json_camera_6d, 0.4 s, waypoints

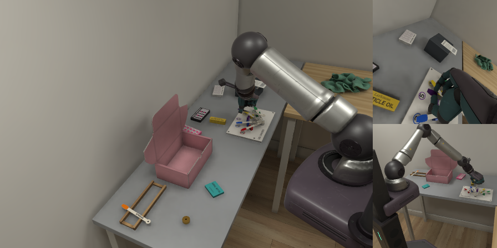R 257 -60 1380, -4 78 62, 46 -54 71, 3, tips 17 34 106, 18 58 108, 7 45 63, -10 43 56, -22 42 51. Base. Camera 840, -5 -80 -59
{"arm": {"position": [0.257, -0.060, 1.380], "rotation": [-0.888, -0.311, 0.338, 0.458, -0.542, 0.705], "gripper": 0.003, "thumb": [0.017, 0.034, 0.106], "index": [0.018, 0.058, 0.108], "middle": [0.007, 0.045, 0.063], "ring": [-0.010, 0.043, 0.056], "little": [-0.022, 0.042, 0.051]}, "base": [0.000, 0.000, 0.000]}

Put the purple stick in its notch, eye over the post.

{"arm": {"position": [0.260, -0.053, 1.390], "rotation": [-0.888, -0.314, 0.336, 0.459, -0.544, 0.702], "gripper": 0.000, "thumb": [0.018, 0.038, 0.104], "index": [0.019, 0.054, 0.106], "middle": [0.007, 0.045, 0.063], "ring": [-0.010, 0.043, 0.056], "little": [-0.021, 0.042, 0.051]}, "base": [0.000, 0.000, 0.000]}
